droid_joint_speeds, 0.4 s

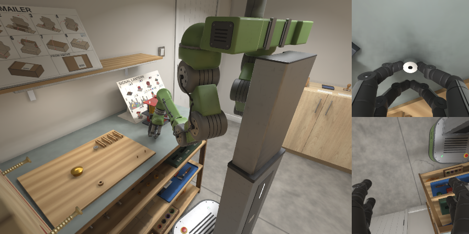R joints 72 -52 83 84 113 156 -49, 164 -463 89, 0 0 -100, 0 100 0, 126, tips 18 -74 147, 18 74 147, -18 74 147, -18 -74 147. L joints -18 -33 67 72 116 130 120, 435 159 22, 13 26 -96, -90 44 0, 19, tips 18 17 146, 18 -18 147, -18 -5 146, -18 5 146. Torso joints 744. Base. Camera -328 650 635, 66 -58 -48, -65 -76 3

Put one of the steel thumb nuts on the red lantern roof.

[0.00, 0.00, 0.00, 0.00, 0.00, 0.00, 0.00, 0.00, 0.000, 0.000, 0.000, 0.000, 0.000, 0.000, 0.000, 0.000, 0.000, 0.000, 0.000, 0.000, -0.12, 0.07, 0.18, -0.15, -0.25, 0.32, 0.00, 0.97, 0.000, -0.001, -0.003, 0.000, 0.005, -0.003, 0.000, 0.003, -0.002, 0.000, -0.002, -0.002, 0.000, 0.000, 0.000, 0.000]
